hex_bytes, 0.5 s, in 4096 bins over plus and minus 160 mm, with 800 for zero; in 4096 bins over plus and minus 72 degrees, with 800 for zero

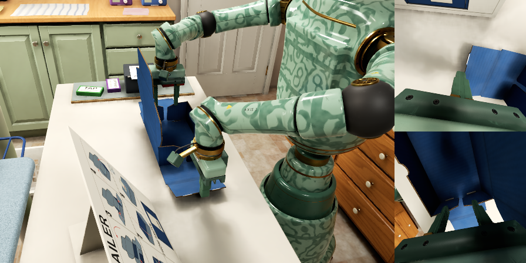R -73 523 919, -1 100 1, -97 0 -23, 54. L 50 567 565, 0 100 -1, -32 1 95, 0. Base. Camera 606, 3 57 82, 100 -6 0

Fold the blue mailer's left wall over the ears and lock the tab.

80080080080080080081780496C695800800800FFE800800800
